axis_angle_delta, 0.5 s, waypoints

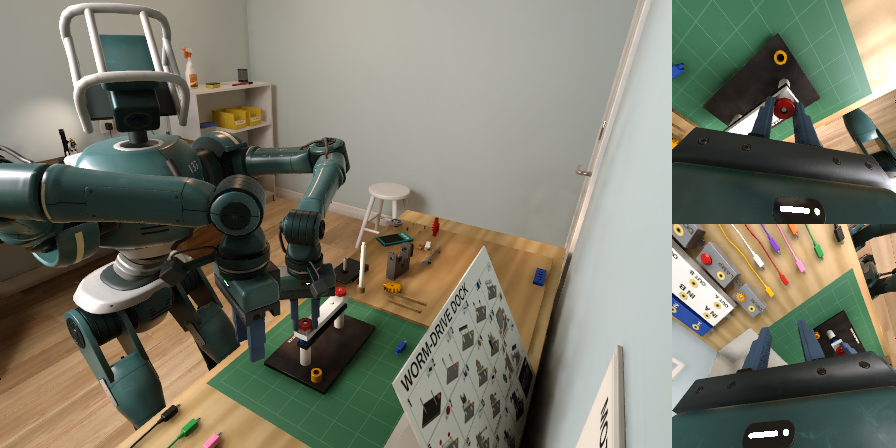R 526 -201 239, 1 0 -100, -92 40 -1, 38. L 474 1 116, 1 0 -100, -76 -65 -1, 26. Base. Camera 859 -525 637, -47 77 -42, 85 53 3

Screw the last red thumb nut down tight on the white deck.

right position: 0.0 0.0 0.0
left position: 0.0 0.0 -0.2; rotation: 0.00 0.01 -1.00 52.7; gripper: 2.1
base: 0.0 0.0 0.0
